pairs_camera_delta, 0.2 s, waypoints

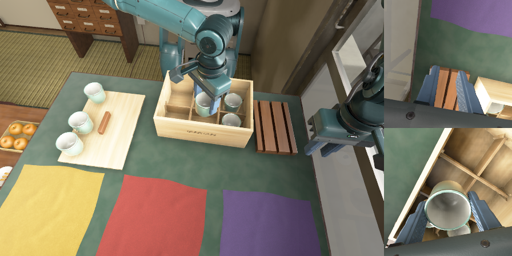R 38 -73 583, -3 52 85, -59 -70 40, 59. L 285 50 467, -2 52 85, -99 -12 5, 26. Base. Camera 1342, 2 -52 -85

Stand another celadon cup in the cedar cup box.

R: position x=-1 y=+23 z=+38 rotation rx=-0.2 ry=-0.1 rz=-0.3 grip=-10 | L: position x=+0 y=+0 z=+0 | base forward=+0 left=-1 turn_left=+0.0
